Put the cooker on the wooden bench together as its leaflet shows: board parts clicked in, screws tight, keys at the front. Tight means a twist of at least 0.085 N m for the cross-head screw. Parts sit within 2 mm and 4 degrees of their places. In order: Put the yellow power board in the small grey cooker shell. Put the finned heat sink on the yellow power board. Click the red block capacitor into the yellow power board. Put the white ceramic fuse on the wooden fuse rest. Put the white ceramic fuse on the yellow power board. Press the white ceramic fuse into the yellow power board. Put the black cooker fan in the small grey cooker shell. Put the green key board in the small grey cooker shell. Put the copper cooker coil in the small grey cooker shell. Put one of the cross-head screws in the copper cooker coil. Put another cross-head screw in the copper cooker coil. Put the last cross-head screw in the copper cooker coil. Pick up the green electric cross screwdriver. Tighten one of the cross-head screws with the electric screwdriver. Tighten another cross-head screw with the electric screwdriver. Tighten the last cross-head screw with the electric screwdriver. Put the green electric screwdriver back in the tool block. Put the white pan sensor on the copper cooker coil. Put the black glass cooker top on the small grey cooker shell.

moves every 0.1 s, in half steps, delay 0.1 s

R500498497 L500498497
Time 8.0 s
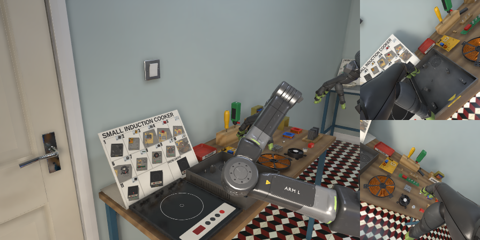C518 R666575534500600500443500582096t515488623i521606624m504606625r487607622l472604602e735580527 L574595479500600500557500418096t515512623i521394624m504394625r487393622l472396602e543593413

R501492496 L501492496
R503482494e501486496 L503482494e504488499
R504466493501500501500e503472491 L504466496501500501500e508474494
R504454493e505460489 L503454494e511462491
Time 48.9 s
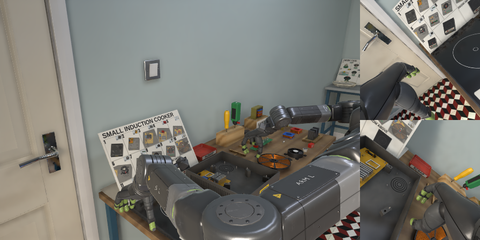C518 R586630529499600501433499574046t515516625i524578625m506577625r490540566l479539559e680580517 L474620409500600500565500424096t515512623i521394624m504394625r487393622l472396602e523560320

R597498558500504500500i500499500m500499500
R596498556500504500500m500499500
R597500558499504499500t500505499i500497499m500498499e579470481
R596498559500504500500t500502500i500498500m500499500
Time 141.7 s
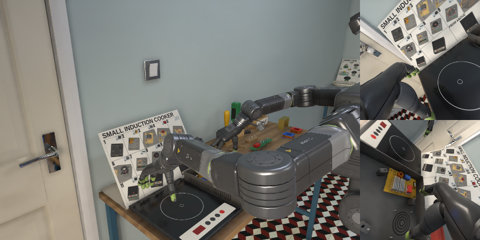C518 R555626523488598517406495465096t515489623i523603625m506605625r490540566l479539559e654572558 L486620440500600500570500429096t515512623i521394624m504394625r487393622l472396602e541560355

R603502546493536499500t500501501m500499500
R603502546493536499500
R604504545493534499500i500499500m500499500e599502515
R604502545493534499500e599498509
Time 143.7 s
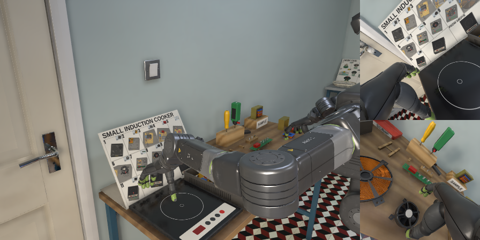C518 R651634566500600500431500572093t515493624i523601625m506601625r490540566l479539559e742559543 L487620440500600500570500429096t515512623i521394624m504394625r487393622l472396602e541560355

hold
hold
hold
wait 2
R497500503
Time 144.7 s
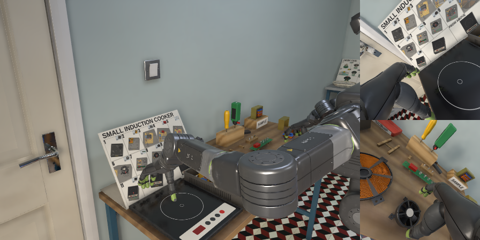C518 R650635566500600500431500573093t515493624i523601625m506601625r490540566l479539559e741559543 L486620440500600500570500429096t515512623i521394624m504394625r487393622l472396602e541560355

R500532497
R500544497
R501546499
R500542500
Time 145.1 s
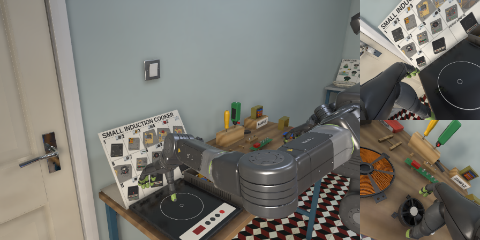C518 R650643566500600500431500573093t515493624i523601625m506601625r490540566l479539559e739562545 L486620440500600500570500429096t515512623i521394624m504394625r487393622l472396602e541560355

R500534500
R500520500
hold
hold
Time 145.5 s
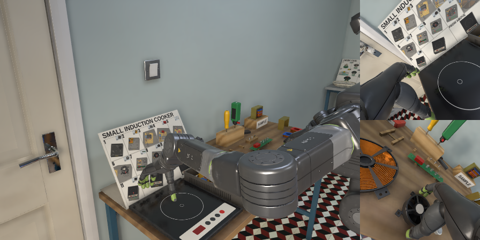C518 R650648566500600500431500573093t515493624i523601625m506601625r490540566l479539559e738564546 L486620440500600500570500429096t515512623i521394624m504394625r487393622l472396602e541560355

hold
Rt500508500i500494500m500495500
hold
Rt500507500i501494500m500495500
Rt500507500i501494500m500495500
Rt500507500i500494500m500495500
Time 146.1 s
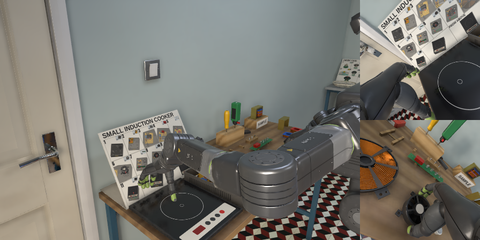C518 R650648566500600500431500573080t515501624i523595625m506596625r490540566l479539559e738564546 L486620440500600500570500429096t515512623i521394624m504394625r487393622l472396602e541560355

Rt500507500i500494500m500495500
Rt500502500i500499500m500495500
Rt500505500i500497500m500498500
Rt500514501i499493501m500495500r500500498l500500499
Rt501523499i499489500m500492499r500500497l500500497
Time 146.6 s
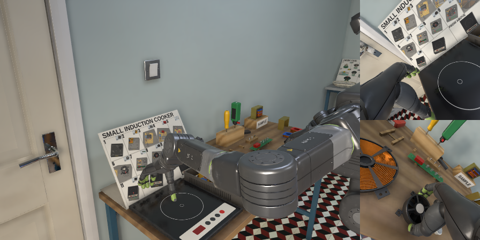C518 R650648566500600500431500573071t515504624i524590625m506591625r490540566l479539559e738564546 L486620440500600500570500429096t515512623i521394624m504394625r487393622l472396602e541560355

Rt501525498i499487500m500490499l501500497
Rm500489499r500500497
Rr500500497l501501498
Rl500500498
Rt502523498r500500497l500500498
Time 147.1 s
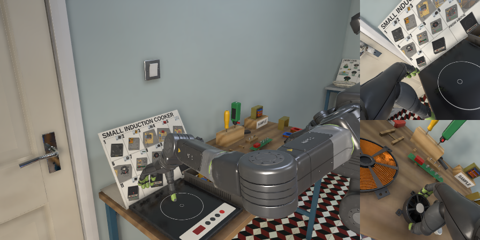C518 R650648566500600500431500573069t515507624i524590625m506591625r490540562l479540556e738564546 L486620440500600500570500429096t515512623i521394624m504394625r487393622l472396602e541560355

R500486500l500500498
R500464500r500501497l500501498
R497436500
R493414499
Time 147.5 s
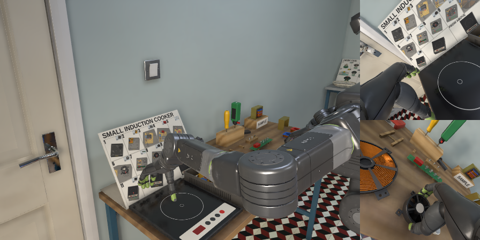C518 R650644566500600500431500573069t515507624i524590625m506591625r490541558l479540553e740561545 L486620440500600500570500429096t515512623i521394624m504394625r487393622l472396602e541560355

R472414492r500501498l500501498
R440434481500496500500
R413462472499492499500e437530551
R400484468499492499500r499502499e416534561
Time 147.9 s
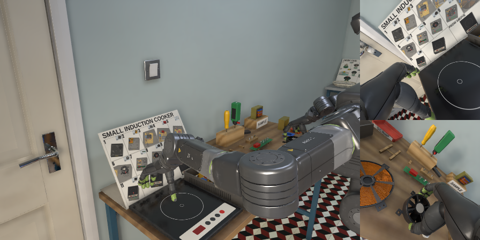C518 R642628563500600500430500571069t515507624i524590625m506591625r490542556l478542551e735563548 L487620440500600500570500429096t515512623i521394624m504394625r487393622l472396602e541560355

R396496467500492500500
R400500465500492500500
R400500465500492500500
R399498464501494501500
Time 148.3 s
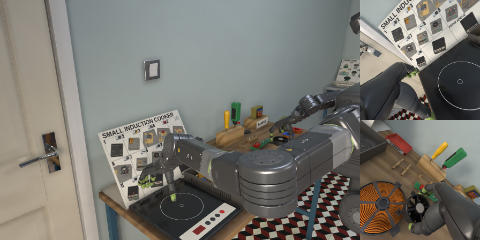C518 R624628556501600500426500568069t515507624i524590625m506591625r490543556l478542551e719568557 L486620440500600500570500429096t515512623i521394624m504394625r487393622l472396602e541560355

R400498465501494501500e392524529
R400498465499492501500
R400498465499492501500
R400498465500492500500
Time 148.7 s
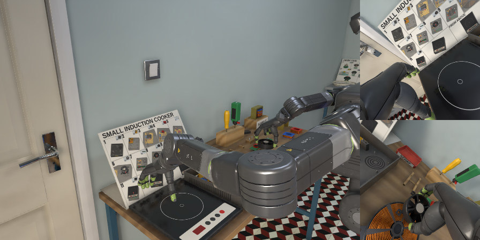C518 R601628548500600500423501563069t515507624i524590625m506591625r490543556l478542551e691575563 L486620440500600500570500429096t515512623i521394624m504394625r487393622l472396602e541560355

R402498467501492501500
R402498467501492501500e395508491
R402498464501492501500e398502485
R402496464499492501500e399502478
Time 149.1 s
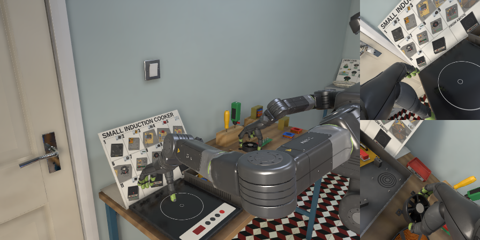C518 R580628540500600500419500559069t515507624i524590625m506591625r490543556l478542551e669578561 L486620440500600500570500429096t515512623i521394624m504394625r487393622l472396602e541560355

R402496467499492501500e405504472
R402498467500492503500e405504466
R412512468501494501500e416508463
R430538474501496501500e436520463
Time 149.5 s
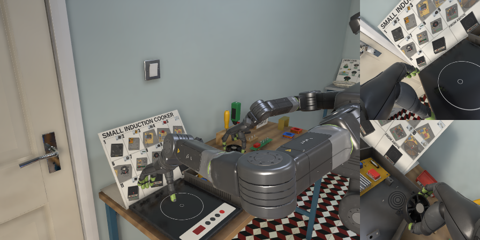C518 R562628534500600500416501555069t515507624i524590625m506591625r490543556l478542551e654578556 L486620440500600500570500429096t515512623i521394624m504394625r487393622l472396602e541560355

R457556484e463528470
R484562493500498503500
R500546500
R506522503
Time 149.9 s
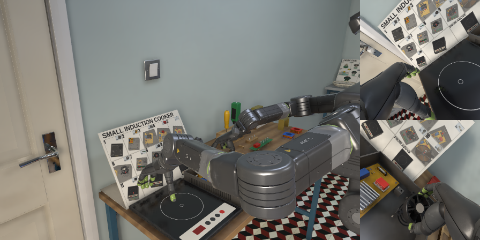C518 R551639529500600500415500553069t515507624i524590625m506591625r490543556l478542551e645584549 L486620440500600500570500429096t515512623i521394624m504394625r487393622l472396602e541560355

hold
hold
hold
hold
R503498500
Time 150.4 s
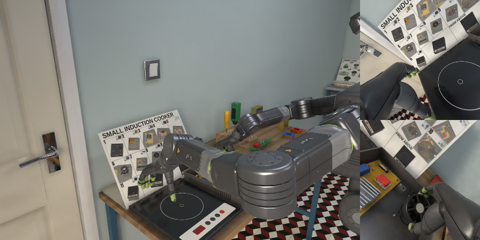C518 R551640530500600500415500553069t515507624i524590625m506591625r490543556l478542551e645585549 L486620440500600500570500429096t515512623i521394624m504394625r487393622l472396602e541560355

R506498500
hold
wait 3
R503500497
R503504497
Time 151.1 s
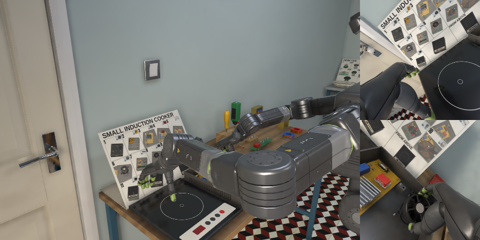C518 R552641530500600500415500553069t515507624i524590625m506591625r490543556l478542551e646585550 L486620440500600500570500429096t515512623i521394624m504394625r487393622l472396602e541560355

R503508497
R503508497501500499500
R503508497
R504508499
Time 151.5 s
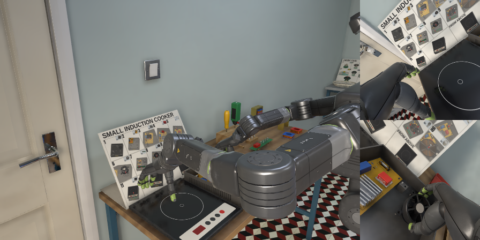C518 R552643529500600501415500553069t515507624i524590625m506591625r490543556l478542551e646586549 L486620440500600500570500429096t515512623i521394624m504394625r487393622l472396602e541560355

R503508500
R503508500
R501508501
R503508500
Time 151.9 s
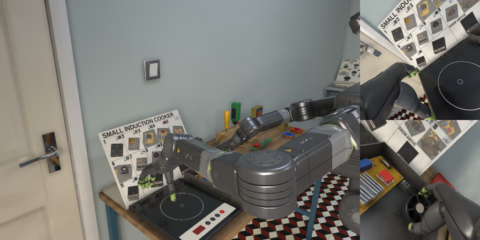C518 R552645529500600501415500553069t515507624i524590625m506591625r490543556l478542551e645587548 L486620440500600500570500429096t515512623i521394624m504394625r487393622l472396602e541560355

R503508500
R503508500
hold
R503498500
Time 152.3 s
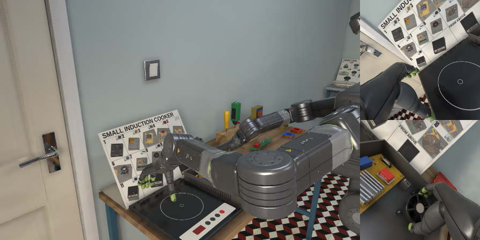C518 R552646529500600501415500553069t515506624i524590625m506591625r490543556l478542551e646588548 L486620440500600500570500429096t515512623i521394624m504394625r487393622l472396602e541560355

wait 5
Rt501513500i499493501m501494500
Rt500501500i500499500m500499500
Rt500499500i500501500m500501500
Rt500499500i500501500m500502500
Rt500499500i500502500m500502500
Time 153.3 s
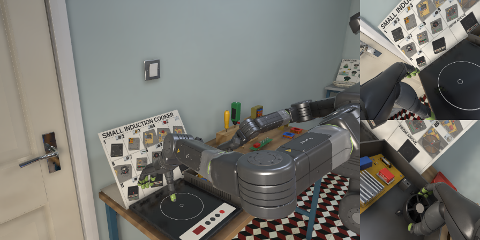C518 R552646529500600501415500553072t515504624i524591625m506592625r490543556l478542551e646588548 L486620440500600500570500429096t515512623i521394624m504394625r487393622l472396602e541560355

Rt500498500i500503500m500503500
Rt500493500i500505500m500507500r500499502l500499501
Ri500503500m500507500r500498506l501498505
Rt500496500m500507499r500499504l500499504
Ri499500500m501506499r500497504l501498504
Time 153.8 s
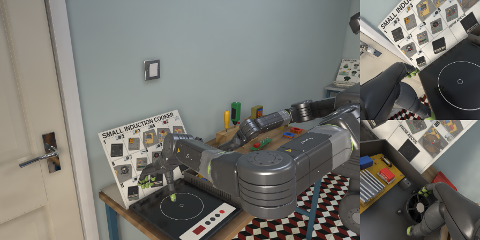C518 R552646529500600501415500553084t515497624i524596625m506597626r490541560l478540554e646588548 L486620440500600500570500429096t515512623i521394624m504394625r487393622l472396602e541560355

Rr500498504l500499504
Rm501505499l501499504
Rl500501503
Rr500500502l501500502
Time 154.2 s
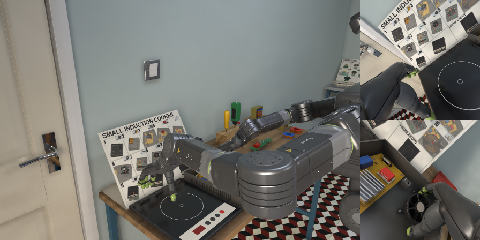C518 R552646529500600501415500553085t515498624i523596625m507599625r490539564l479539559e646588548 L486620440500600500570500429096t515512623i521394624m504394625r487393622l472396602e541560355

hold
R499486501r500501501
R500464503r500501501
R503440508t500501500i500499500m500497500
R512420517t500505500i500497500m499498500l500500499
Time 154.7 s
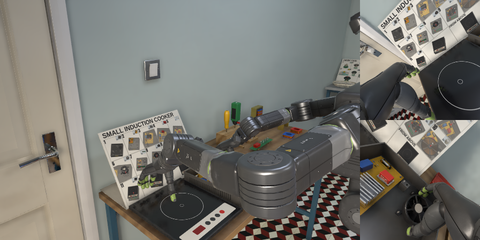C518 R552641529500600501415500553085t515498624i523596625m507599625r490540566l479539560e646585549 L486620440500600500570500429096t515512623i521394624m504394625r487393622l472396602e541560355

R529422531500502500500t500511501i500494501m499495501r500500498l500500498
R552450550500506500500t501518501i500490501m499491500r500500497l501500497e552470536
R568478568499508499500t500501500i500499500m500499500r500500501l500500501e567480537
R574494574497508500500t500497499i500499499m500496499r500500502e577488532
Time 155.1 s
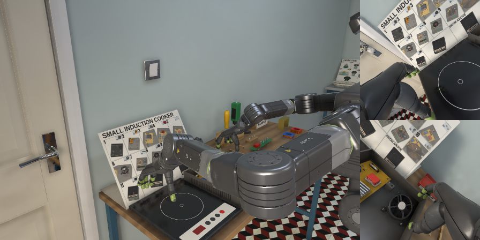C518 R559630537500600501417500555064t515511625i523588626m506592625r490540564l479539558e651580554 L486620440500600500570500429096t515512623i521394624m504394625r487393622l472396602e541560355

R572498575499508501500t499497499i500499499m500495500e580492527
R574500574500508500500i500496500m500495500e578492523
R572498572500508500500t500504500i500495500m500495500e577490518
R572498572500508500500t500504500i500495500m500495500e575488514
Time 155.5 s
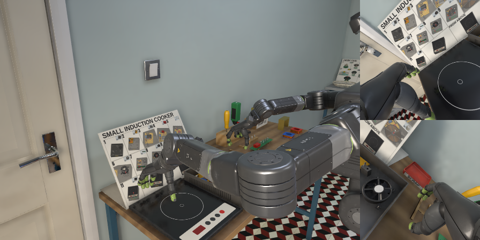C518 R574630552500600500420500560065t515508624i523587625m506588625r490540566l479539560e668578560 L486620440500600500570500429096t515512623i521394624m504394625r487393622l472396602e541560355

R574496576500508500500t500504500i500495500m500495500
R575498575500508500500t500504500i500495500m500495500
R575498575500508500500t500504500i500495500m500495500
R574500574500508500500t500504500i500495500m500495500
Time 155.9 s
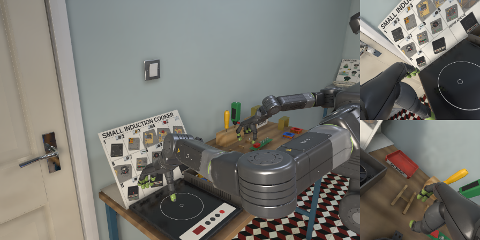C518 R588630568500600500423500564054t515512624i523580625m506582625r490540566l479539560e684576563 L486620440500600500570500429096t515512623i521394624m504394625r487393622l472396602e541560355

R574500574500510500500t500504500i500495500m500495500
R571500571500508500500t500504500i500495500m500495500e559480496
R561506561499508499500t500504500i500496500m500495500
R542516543t500504500m500496500
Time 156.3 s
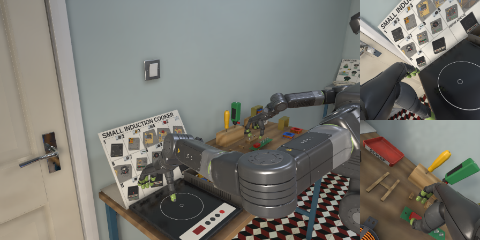C518 R603631584500600500428500569042t515518624i523574625m506575625r490540566l479539560e700572562 L486620440500600500570500429096t515512623i521394624m504394625r487393622l472396602e541560355

R523520522500502500500t500501500m500499500
R510512510t501507499i500496499m500497499r500500499l500501499
Rt500501500i501500500m501500500r500500499
Rt500507499i500497499m500496499
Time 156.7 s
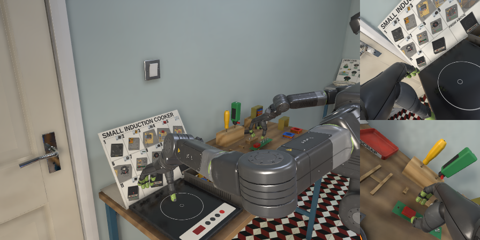C518 R606633587500600500428500570034t515523624i523571625m506572625r490540566l478539559e702573562 L486620440500600500570500429096t515512623i521394624m504394625r487393622l472396602e541560355

Rt500499501i500502501m500500501r500500501l501500500
Rt500499500r500500501
hold
R500500497
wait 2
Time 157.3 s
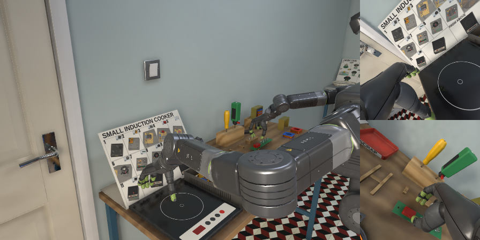C518 R606634587500600500428500570035t515522624i524573626m506572626r490540566l479539559e702573562 L486620440500600500570500429096t515512623i521394624m504394625r487393622l472396602e541560355

R500498500
hold
R501500501
R503512500
R503526500
R503540500500502500500
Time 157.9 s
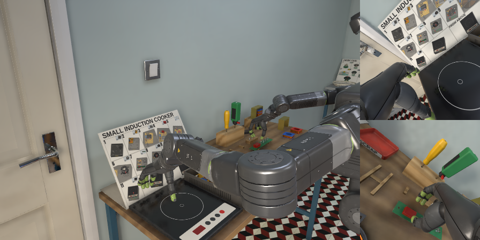C518 R606635587500600500428500570036t515522624i524573626m506572626r490540566l479539559e702574562 L486620440500600500570500429096t515512623i521394624m504394625r487393622l472396602e541560355

R503544500
R503542500
R501532501
R500520500
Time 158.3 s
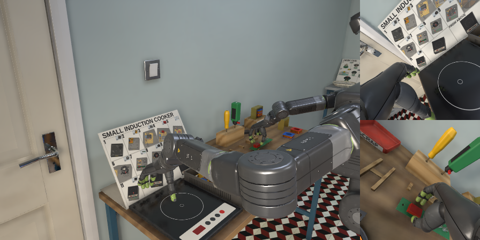C518 R606643587500600500429500570036t515522624i524573626m506572626r490540566l479539559e701577561 L486620440500600500570500429096t515512623i521394624m504394625r487393622l472396602e541560355

hold
hold
hold
R503498500t500504501i500494500m500494500
hold
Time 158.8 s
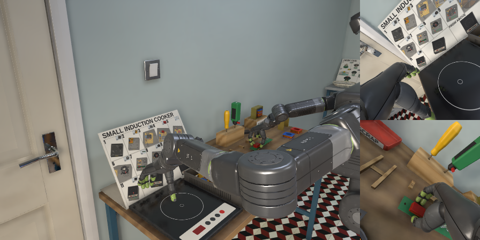C518 R606646587500600500429500570036t515522624i524573626m506572626r490540566l479539559e700578561 L486620440500600500570500429096t515512623i521394624m504394625r487393622l472396602e541560355

Rt500505500i500493499m500494499
Rt500506500i500493500m500494500
Rt500506500i500494500m500495500
Rt500505500i500495500m500495500
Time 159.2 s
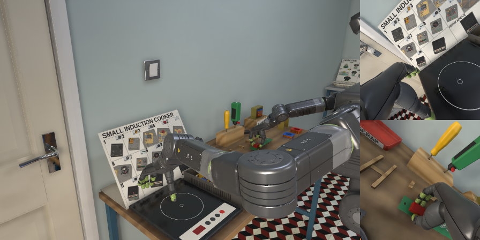C518 R606646587500600500429500570023t515527625i524565625m506565625r490540566l479539559e700578561 L486620440500600500570500429096t515512623i521394624m504394625r487393622l472396602e541560355

Rt500504499i500497499m500498499
Rt501514496i499493498m500494497r500500498l500500499
Rt502523492i498489496m500490495r500500497l500500497
Rt503526490i498487496m499488495
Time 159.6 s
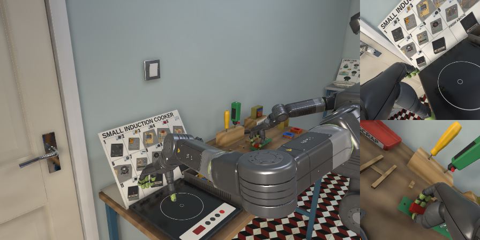C518 R606646587500600500429500570017t515529625i524562626m506562625r490540565l479539559e700578561 L486620440500600500570500429096t515512623i521394624m504394625r487393622l472396602e541560355

Ri498487495r500500497
Rt502526490i498486495m499487494r500500497l501501498
Rt502525491l501501498
Rr500500497l500501498
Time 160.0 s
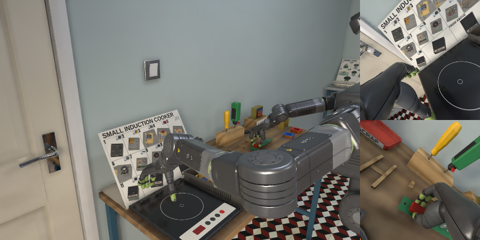C518 R606646587500600500429500570016t515530624i524562626m506562625r490540561l479540555e700578561 L486620440500600500570500429096t515512623i521394624m504394625r487393622l472396602e541560355

hold
R500488500m499487495r500501497l500500498
R501466499
R500440497r500501498l500501498
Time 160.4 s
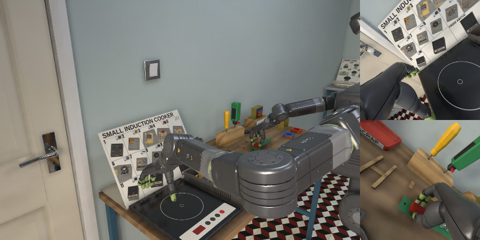C518 R606644587500600500429500570016t515530624i524561626m506562625r490540559l479541553e700578561 L486620440500600500570500429096t515512623i521394624m504394625r487393622l472396602e541560355

R498418490e507466507
R490418470e502466507
R479442438r500501499l500500499
R469470414500498500500
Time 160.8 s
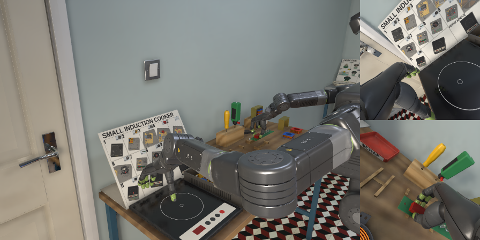C518 R604629581500600500429500570016t515530624i524561626m506562626r490541557l478542552e701572562 L486620440500600500570500429096t515512623i521394624m504394625r487393622l472396602e541560355

R464488405
R466496403r499501499
R464500402
R464500402500498500500e439514503
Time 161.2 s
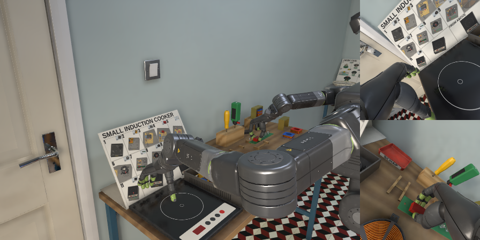C518 R598627563500600500429500570016t515530624i524561626m506562626r490542556l478541551e695574563 L486620440500600500570500429096t515512623i521394624m504394625r487393622l472396602e541560355

R466500403e435512501
R466498400
R464498402499498499500
R466498403
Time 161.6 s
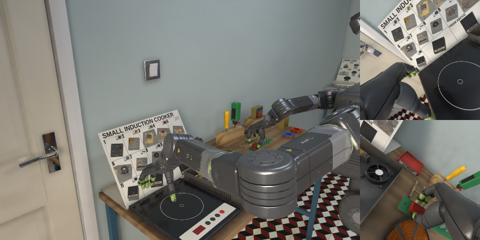C518 R590627540500600500428500569016t515530624i524561626m506562626r490542556l478541551e678579562 L486620440500600500570500429096t515512623i521394624m504394625r487393622l472396602e541560355

R466498403
R466498403e412518476
R466498403500498500500e409512471
R466498403
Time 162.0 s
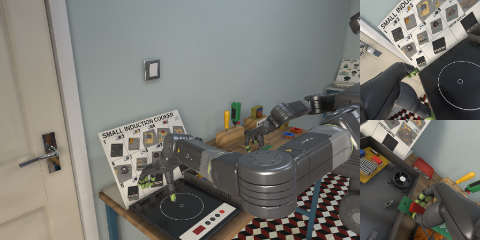C518 R583627523500600500427500569016t515530624i524561626m506562626r490542556l478541551e664582558 L486620440500600500570500429096t515512623i521394624m504394625r487393622l472396602e541560355

R466498400
R467500402
R466498403499498501500e414514442
R466498403e418508438
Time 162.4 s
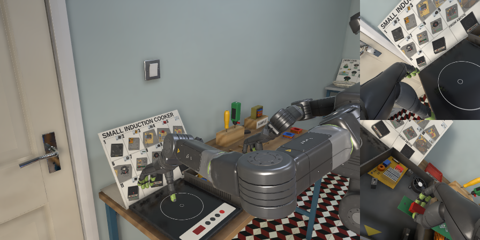C518 R576627502500600500427500568016t515530624i524561626m506562626r490542556l478541551e646586549 L486620440500600500570500429096t515512623i521394624m504394625r487393622l472396602e541560355

R466498403500498500500
R467502404
R470510410
R476520430
